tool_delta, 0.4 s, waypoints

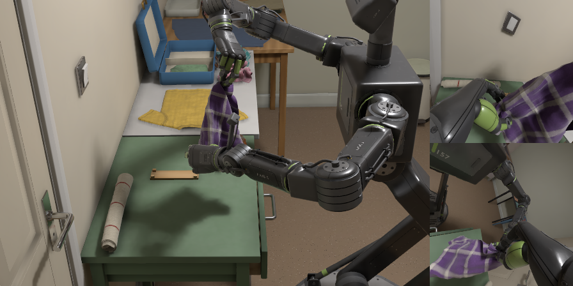R 12 654 1483, -27 94 -22, 62 -1 -79, 0, tips 11 36 124, 18 50 125, 5 51 124, -10 43 56, -22 42 51. L -52 823 1388, 8 50 86, 100 0 -9, 36, tips 15 -16 125, 24 -67 126, 6 -68 125, -10 -40 66, -21 -39 59. Base. Camera 1828, -2 50 87, 100 3 0

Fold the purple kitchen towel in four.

R500500500t506523491i502485494m500492495r500500500l500500500 L500500500500500500481t500489500i500509500m500509500r500500499l500500500 B500500500
